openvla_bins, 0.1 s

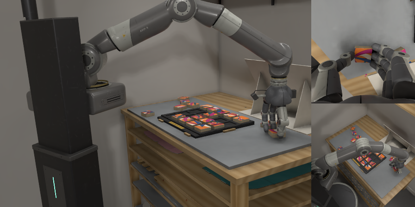R 466 98 1302, 6 96 27, -1 -27 96, 46, tips 0 -36 175, 30 33 178, 0 34 178, -30 33 178. Base. Camera 482, -6 -97 -24

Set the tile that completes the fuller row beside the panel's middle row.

125 121 129 128 126 128 53 128 128 128 128 128 128 128 128 128 128 128 128 128 128 128
